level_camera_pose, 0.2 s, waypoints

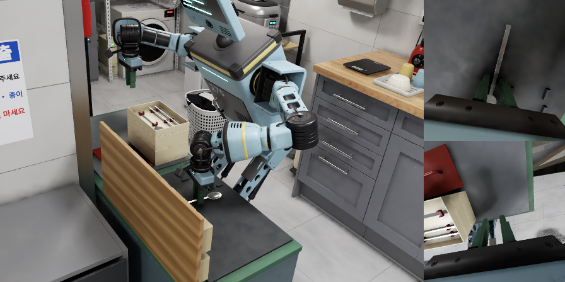R -282 697 1657, 0 100 0, -59 0 81, 24. L 21 884 1160, 0 100 0, -45 0 89, 22. Base. Camera 903, 4 49 87, 100 -8 0
R430674664500600500441500581024 L505721540500600500455500589022 B500500500

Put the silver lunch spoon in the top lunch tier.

R429674664 L505721540500600500456500590000
